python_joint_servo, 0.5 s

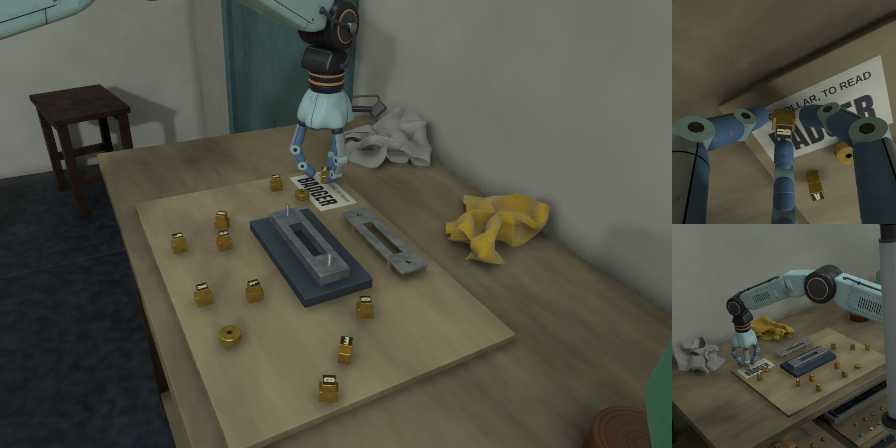R joints -33 64 46 -6 63 172, 556 375 37, 1 0 -100, -73 -69 -1, 31, tips 0 -24 147, 20 12 147, -20 11 147. Torso joints 260. Base. Camera 298 -417 449, 29 79 -53, 95 -31 5
arm.servo_j([-0.573, 1.112, 0.797, -0.098, 1.095, 2.995])
arm.gripper.move(0.031)
arm.move_thumb(0.000, -0.024, 0.147)
arm.move_index(0.020, 0.012, 0.147)
arm.move_middle(-0.020, 0.011, 0.147)
torso.move(0.260)
base.move(0.000, 0.000, 0.000)

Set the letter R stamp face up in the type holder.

arm.servo_j([-0.574, 1.112, 0.798, -0.099, 1.093, 2.995])
arm.gripper.move(0.018)
arm.move_thumb(0.000, -0.017, 0.147)
arm.move_index(0.014, 0.008, 0.147)
arm.move_middle(-0.014, 0.008, 0.147)
